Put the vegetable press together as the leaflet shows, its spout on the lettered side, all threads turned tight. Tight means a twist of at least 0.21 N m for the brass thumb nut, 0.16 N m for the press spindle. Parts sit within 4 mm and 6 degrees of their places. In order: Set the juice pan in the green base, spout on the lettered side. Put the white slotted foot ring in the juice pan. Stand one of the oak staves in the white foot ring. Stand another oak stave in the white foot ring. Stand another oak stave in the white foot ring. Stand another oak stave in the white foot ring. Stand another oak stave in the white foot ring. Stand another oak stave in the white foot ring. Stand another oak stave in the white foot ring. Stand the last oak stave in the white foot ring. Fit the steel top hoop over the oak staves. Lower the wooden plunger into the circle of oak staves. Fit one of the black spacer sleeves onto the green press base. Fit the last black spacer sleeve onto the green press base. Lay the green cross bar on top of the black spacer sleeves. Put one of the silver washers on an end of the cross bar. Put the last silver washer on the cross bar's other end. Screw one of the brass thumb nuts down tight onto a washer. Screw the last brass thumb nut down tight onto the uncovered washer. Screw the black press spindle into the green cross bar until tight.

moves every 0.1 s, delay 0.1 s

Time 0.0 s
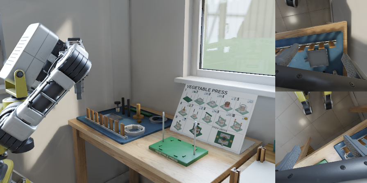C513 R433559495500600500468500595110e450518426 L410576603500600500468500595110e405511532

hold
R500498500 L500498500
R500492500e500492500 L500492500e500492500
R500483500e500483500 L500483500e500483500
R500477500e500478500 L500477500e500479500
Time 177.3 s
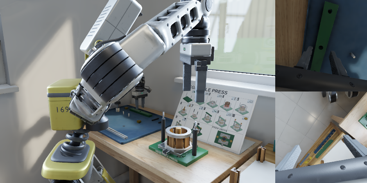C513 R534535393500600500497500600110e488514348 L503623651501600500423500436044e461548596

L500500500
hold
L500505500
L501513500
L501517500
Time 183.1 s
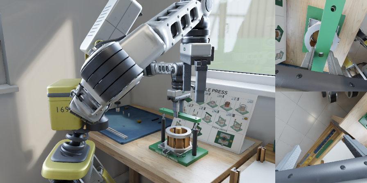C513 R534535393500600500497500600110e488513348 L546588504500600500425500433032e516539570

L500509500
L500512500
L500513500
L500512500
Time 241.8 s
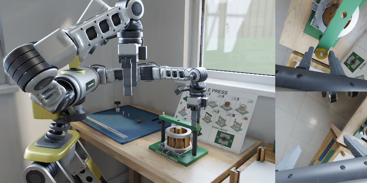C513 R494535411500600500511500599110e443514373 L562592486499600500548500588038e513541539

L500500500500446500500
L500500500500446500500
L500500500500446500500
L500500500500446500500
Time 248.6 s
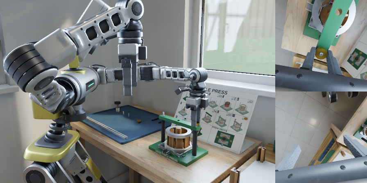C513 R494535411500600500511500599110e443514373 L562592486500600500564500577029e513541539

hold
hold
L500500500500496500500
L500500500500476500500
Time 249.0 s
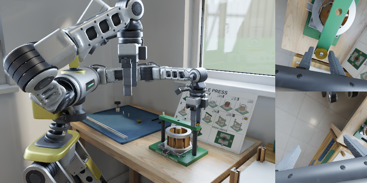C513 R494535411500600500511500599110e443514373 L562592486500600500564500576038e513541539

L500500500500456500500
L500500500500448500500
L500500500500446500500
L500500500500445500500
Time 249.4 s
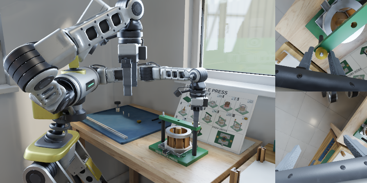C513 R494535411500600500511500599110e443514373 L562592486500600500514500599038e513541539

L500500500500445500500
L500500500500445500500
L500500500499446500500
L500500500499446500500
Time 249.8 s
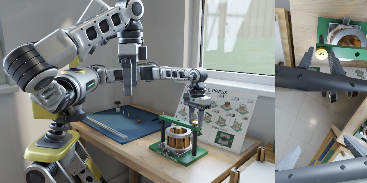C513 R494535411500600500511500599110e443514373 L562592486500600500436500577038e513541539

L500500500500445500500
L500500500500445500500
L500500499500446500500
L500500500500446500500
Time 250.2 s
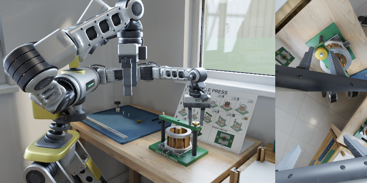C513 R494535411500600500511500599110e443514373 L562592486500600499400500504038e513541540

L500500500500445500500
L500500500500445500500
L500500500500446500500
L500500500500446500500
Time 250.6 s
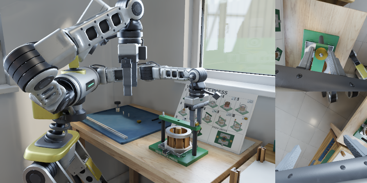C513 R494535411500600500511500599110e443514373 L562592486501600500431500428038e513540540

L500500500500449500500
L500500500500469500500
L500500500500490500500
L500500500500498500500
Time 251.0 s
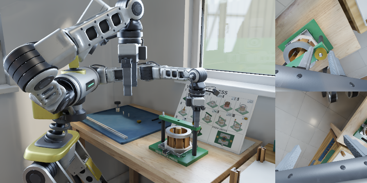C513 R494535411500600500511500599110e443514373 L562592486501600500491500400038e513540540

hold
hold
L500500500500501500462
hold
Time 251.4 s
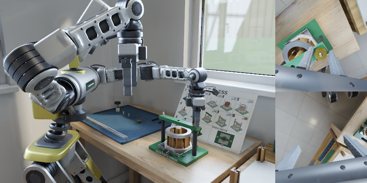C513 R494535411500600500511500599110e443514373 L562592486501600500493500400038e513540540

L500500499500500500500
hold
L500500499500504500500
L500500499500523500500
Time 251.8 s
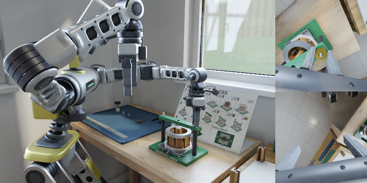C513 R494535411500600500511500599110e443514373 L562592486501600500492500400029e513540540

L500500499500544500500
L500500499500553500500
L500500500500555500500
L500500500500555500500
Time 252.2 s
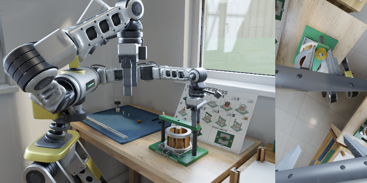C513 R494535411500600500511500599110e443514373 L562592486501600500434500425029e513540540

L500499500500555500500
L500499500500555500500
L500499500500555500500
L500499500500554500500
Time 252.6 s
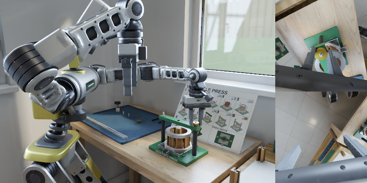C513 R494535411500600500511500599110e443514373 L562592486500600499400500500029e513541540

L500499500500554500500
L501499500500555500500
L501500500500556500500
L501500499500555500500
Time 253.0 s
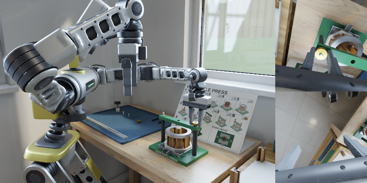C513 R494535411500600500511500599110e443514373 L562592486499600499432500574029e513541540

L500500499500555500500
L500500499500555500500
L500500499500556500500
L499500499500556500500
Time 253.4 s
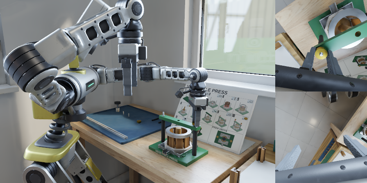C513 R494535411500600500511500599110e443514373 L562592486499600500509500600030e513541539

L499500500500552500500
L500500500500532500500
L500501500500512500500
hold
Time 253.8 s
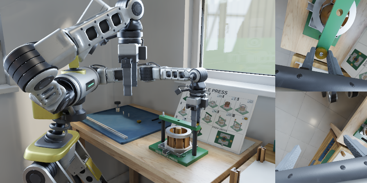C513 R494535411500600500511500599110e443514373 L562592486500600501564500577029e513541539

hold
L500501500500500501510
L500501500500500501509
hold
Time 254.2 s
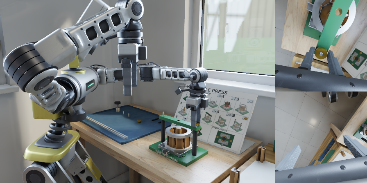C513 R494535411500600500511500599110e443514373 L562592486499600500564500577039e513541539

hold
L499497500
L500488500
L500479501500498500500
L495480508500493500500
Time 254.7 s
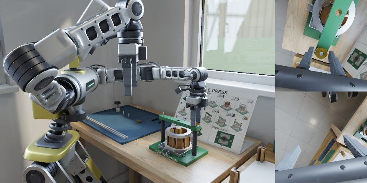C513 R494535411500600500511500599110e443514373 L562590486499600500564500577038e513540539

L491487518500487500500
L487494529500480500500
L482499536500473500500
L479503542500468500500e495498555
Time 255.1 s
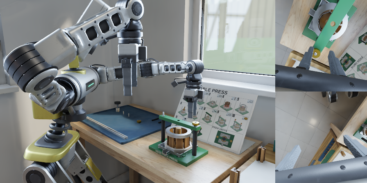C513 R494535411500600500511500599110e443514373 L558584494499600500548500588038e513537549

L477505546500465501500
L476507547500464501500
L476510547500464501500
L476511547500464501500
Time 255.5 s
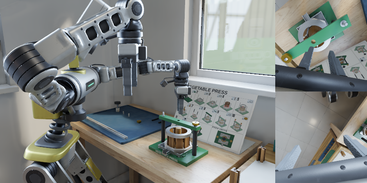C513 R494535411500600500511500599110e443514373 L548586513500600500498500600038e509538574

L477511547500464501500
L477511547500464501500
L477512547500464501500
L477513546500465500500
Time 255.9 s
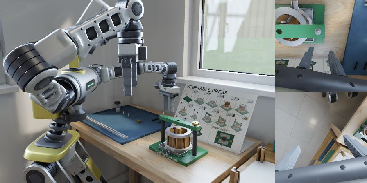C513 R494535411500600500511500599110e443514373 L537590534500600499446501584038e498540595

L477514546501465500500
L477514546501465501500
L477514546500465501500
L477514546500465501500
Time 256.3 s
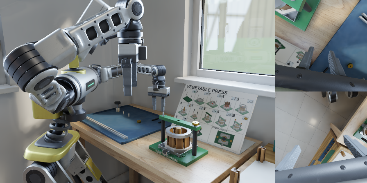C513 R494535411500600500511500599110e443514373 L526596554500600499410501544038e481544611

L477514545500465500500
L478516545500466500500
L478517545500466500500
L478518545500466501500
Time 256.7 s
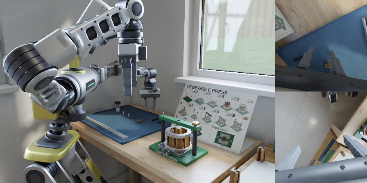C513 R494535411500600500511500599110e443514373 L515603574501600499400501492038e459546620

L478518544500467501500
Re499500500 L479519541501469500500e461502503
L481521538501471500500e467503501
L486521529500478500500
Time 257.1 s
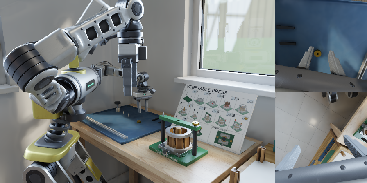C513 R494535411500600500511500599110e443514373 L505611593500600499417500444038e440546623

L490520520500485500500
L495519511500492500500
L498519504
L500512500
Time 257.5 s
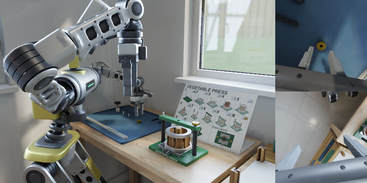C513 R494535411500600500511500599110e443514373 L500620603501600499434500425038e433546623

hold
hold
hold
L500510500501502500500
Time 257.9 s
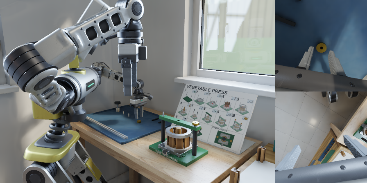C513 R494535411500600500511500599110e443514373 L500624603500600499434500425038e434546623

L500520499501504500500
L500519499
L500513500
L500507500
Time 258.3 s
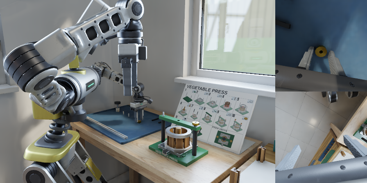C513 R494535411500600500511500599110e443514373 L500630602500600500431500427038e437546623

hold
hold
hold
L500500500499500500462
hold
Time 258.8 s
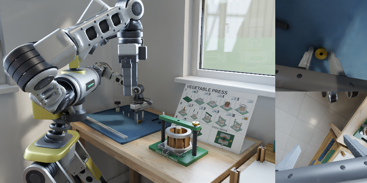C513 R494535411500600500511500599110e443514373 L500632602500600500431500427038e438546623

hold
hold
L500494499
L501484498501498500500
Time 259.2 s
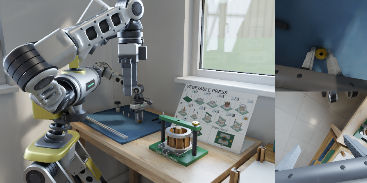C513 R494535411500600500511500599110e443514373 L500632602500600499431500427029e438546623

L503477491500492500500
L507476481500484500500
L510475471500476500500
L513473464500470500500
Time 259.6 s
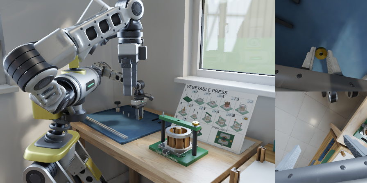C513 R494535411500600500511500599110e443514373 L502623598501600500441500419029e437546623

L514471459500466500500
L515471456500463500500
L515472456500462500500
L515473456499462500500e543496489
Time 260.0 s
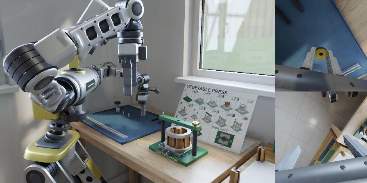C513 R494535411500600500511500599110e443514373 L508610581501600501488501401029e450547622

Re499498500 L516474455499462500500e545492486
L516474455500461500500e547490481
L516474455500461500500e546489477
L515474454499461500500e544488473
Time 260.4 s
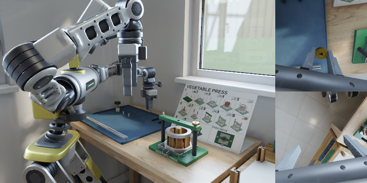C513 R494535411500600500511500599110e442513373 L516598561501600501545501411029e470544617

L515475454499460500500e541485470
L516476454500460500500
L516478455500461500500
L516479455499461500500
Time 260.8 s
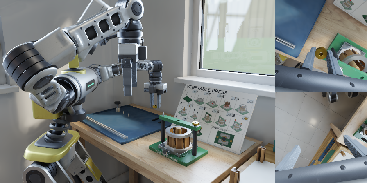C513 R494535411500600500511500599110e442513373 L523587541500600501588501452029e489538603

L514483459499464500500
L512488465500470500500
L509497474500478499500
L505508486500488499500
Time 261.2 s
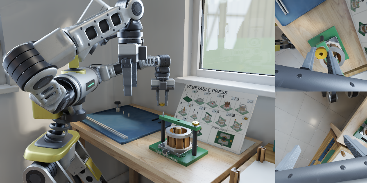C513 R494535411500600500511500599110e442513373 L530580523499600501600501503029e501532588

L502511495500495500500
L501506499
hold
hold
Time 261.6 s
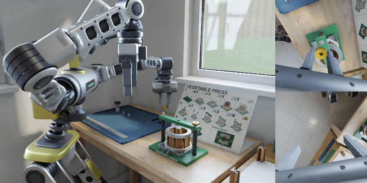C513 R494535411500600500511500599110e442513373 L531583519500600501599500515029e503533584

L498504506
L497508510
L498509508
L500508503
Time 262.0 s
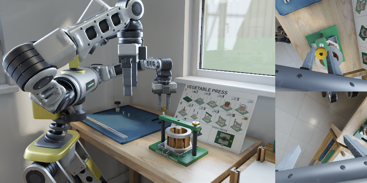C513 R494535411500600500511500599110e442513373 L530584521500600501599500515029e502534586

L500507501
L500506500
L500507500
L500508500
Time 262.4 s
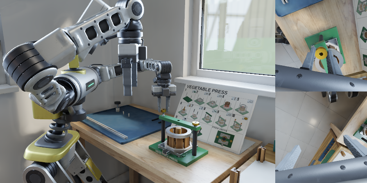C513 R494535411500600500511500599110e442513373 L530588522500600501599500515029e502535587

L500506500
L500505500
hold
hold
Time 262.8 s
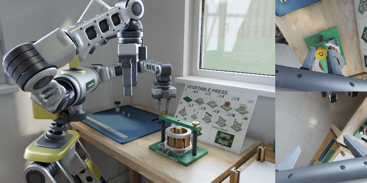C513 R494535411500600500511500599110e442513373 L530590522500600501599500515029e502537587

L500501501500523500500
L500501501500546500500e499500502
L500501501500554500500
L500501500500555500500
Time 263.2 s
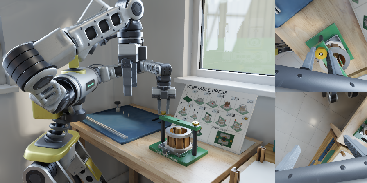C513 R494535411500600500511500599110e442513373 L530591522500600501598500481029e502537588

L500501500500555500500
L500501500500554500500
L500501501500554500500
L500501501500555500500e499501502
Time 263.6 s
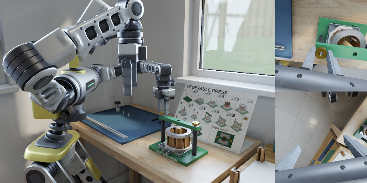C513 R494535411500600500511500599110e442513373 L530591522501600501551500414029e502538588

L500501500500555500500
L500501500500554500500
L500501500500554500500
L500501500500555500500
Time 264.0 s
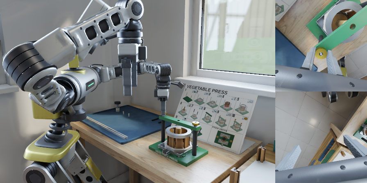C513 R494535411500600500511500599110e442513373 L530591522501600500471500404029e502539588

L500501500500555500500
L500501500500554500500e500501500
L500501500500554500500
L500501500500555500500
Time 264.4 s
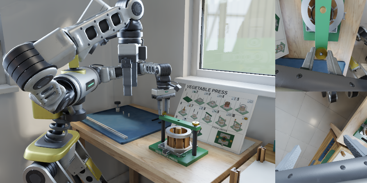C513 R494535411500600500511500599110e442513373 L530591522501600499410500457029e502540588

L500501500500555500500
L500501500500554500500
L500501500500554500500e500500500
L500501500500555500500
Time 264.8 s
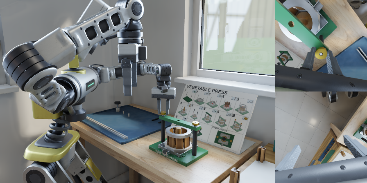C513 R494535411500600500511500599110e442513373 L530591522500600499408500538029e502542588

L499501500500555500500
L499501500500555500500
L499501500500555500500
L499501500500554500500e500499500
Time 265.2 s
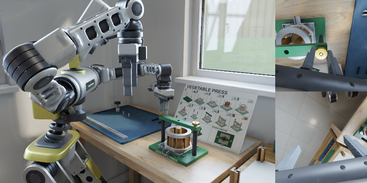C513 R494535411500600500511500599110e442513373 L530591522499600499467500594029e502542588

L499501500500554500500
L499501500500555500500
L499501500500555500500
L499501501500551500500
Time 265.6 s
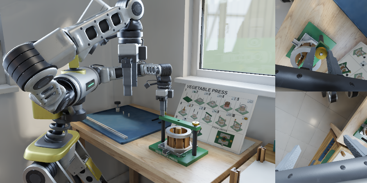C513 R494535411500600500511500599110e442513373 L530591522499600500548500588029e503543588

L499501501500531500500
L499501500500511500500
hold
hold
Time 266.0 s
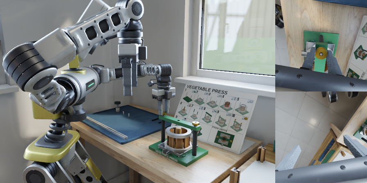C513 R494535411500600500511500599110e442513373 L530591522500600500584500555029e503544588

L499501501501499500510
hold
L500500500
hold
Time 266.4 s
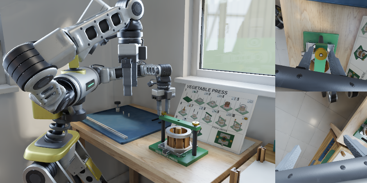C513 R494535411500600500511500599110e442513373 L530591522500600501583500555039e503544588

L501500499499496500500
L500500499499477500500
L500500500500456500500e499497502
L500500500500447500500
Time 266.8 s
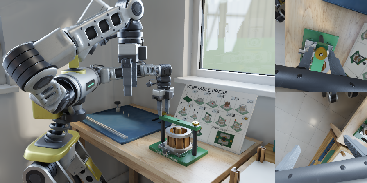C513 R494535411500600500511500599110e442513373 L530591522499600500567500574039e503544588

L500500500500446500500
L500500500500446500500
L500500500500445500500e499495501
L500500500500445500500
